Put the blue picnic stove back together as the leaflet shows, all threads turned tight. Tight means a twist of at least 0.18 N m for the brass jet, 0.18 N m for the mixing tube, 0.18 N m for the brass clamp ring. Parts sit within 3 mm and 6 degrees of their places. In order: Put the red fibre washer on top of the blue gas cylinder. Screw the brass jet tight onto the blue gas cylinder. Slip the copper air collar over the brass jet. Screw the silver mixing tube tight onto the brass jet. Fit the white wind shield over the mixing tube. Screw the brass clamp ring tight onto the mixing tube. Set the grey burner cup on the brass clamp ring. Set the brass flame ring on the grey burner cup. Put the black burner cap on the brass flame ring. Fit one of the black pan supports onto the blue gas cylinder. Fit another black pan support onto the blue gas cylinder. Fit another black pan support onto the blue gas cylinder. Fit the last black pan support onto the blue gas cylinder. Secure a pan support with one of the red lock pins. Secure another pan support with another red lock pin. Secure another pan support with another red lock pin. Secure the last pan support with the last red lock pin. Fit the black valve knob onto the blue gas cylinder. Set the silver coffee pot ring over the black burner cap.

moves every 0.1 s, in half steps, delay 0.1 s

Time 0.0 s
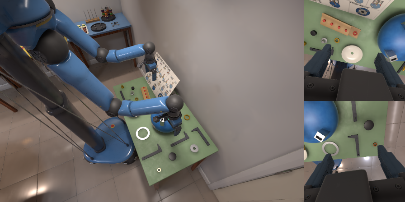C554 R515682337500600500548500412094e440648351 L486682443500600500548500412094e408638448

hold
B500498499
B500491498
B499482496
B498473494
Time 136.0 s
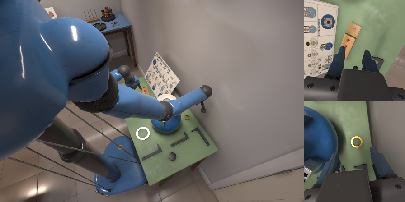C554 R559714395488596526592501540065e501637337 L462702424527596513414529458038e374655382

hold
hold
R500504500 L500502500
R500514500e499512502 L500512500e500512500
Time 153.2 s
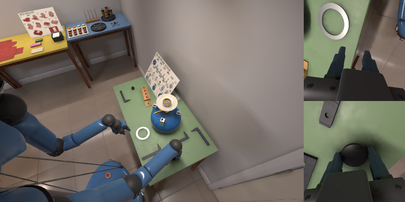C554 R521760317500600500589500455055e463682265 L439737357527596513414529458038e353690315

R499462502
R503442505
R507424510
R513412520502500501500
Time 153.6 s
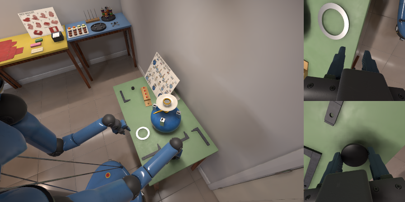C554 R521752318500600501589500455055e462682265 L439737357527596513414529458038e353690315

R520406531504498499500
R524406540506498500500
R524410547506498500500
R525414551506498500500
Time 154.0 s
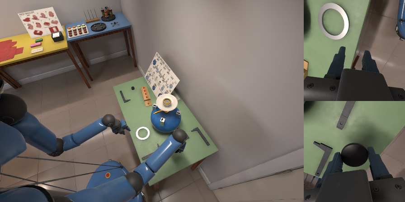C554 R525732325501600504590501456055e466680269 L439737357527596513414529458038e353690315

R525416557506498500500
R522418561
R519420564
R514422567
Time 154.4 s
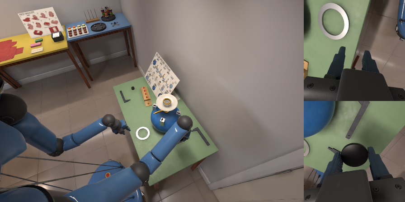C554 R530713337501600508590503457055e474672278 L439737357527596513414529458038e353690315

R512422568
R505424568500502500500
R498426570498502499500
R491428572496502499500
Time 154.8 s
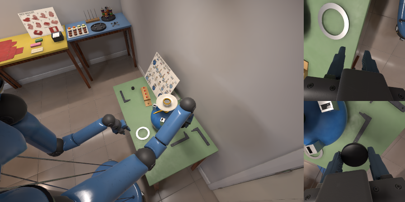C554 R533696352501600507590503457055e480659291 L439737357527596513414529458038e353690315

R485430575496502501500
R474434574496502501500
R464438573494504500500
R452450573
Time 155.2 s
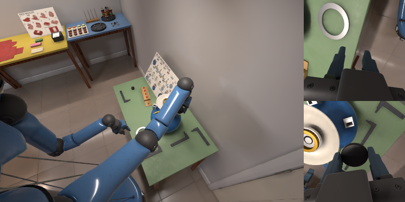C554 R529681369500600504589501455055e482642304 L439737357527596513414529458038e353690315

R442464571496502499500
R442492558
R448516543
R466530523
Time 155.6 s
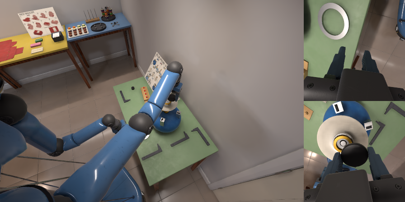C554 R517674384501600500589499454055e477627315 L439737357527596513414529458038e353690315

R487532509
R498520499
hold
R500498500
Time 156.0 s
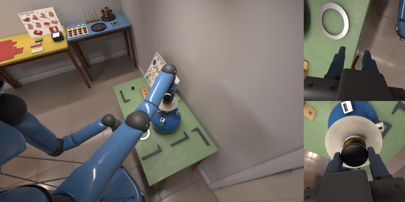C554 R513680387501600500589499454055e475628316 L439737357527596513414529458038e353690315

hold
hold
R500512500499500502500
R500524500
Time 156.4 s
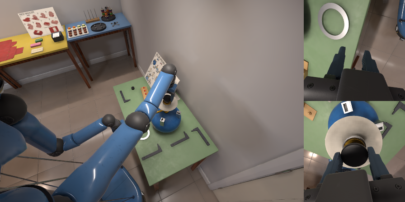C554 R512680387501600500589499454055e475628316 L439737357527596513414529458038e353690315

R498524499
R498520499
R499516498
R500510500
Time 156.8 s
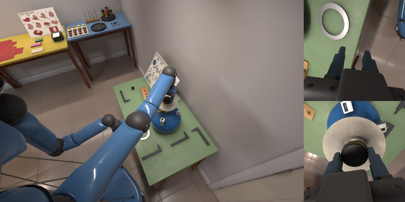C554 R512685387500600500589500454055e475627316 L439737357527596513414529458038e353690315

R500504500
hold
hold
R500500500500500500510 L517504490496490501500
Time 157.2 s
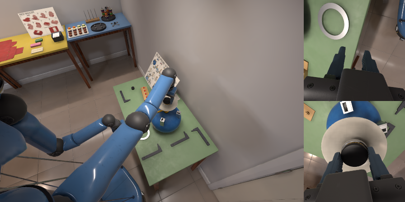C554 R512687387500600500589500454055e475628316 L439737357527596513414529458038e353690315

L535510479491478502500
L555512470488466505500
L570512466483454508494
L573510463483446508500
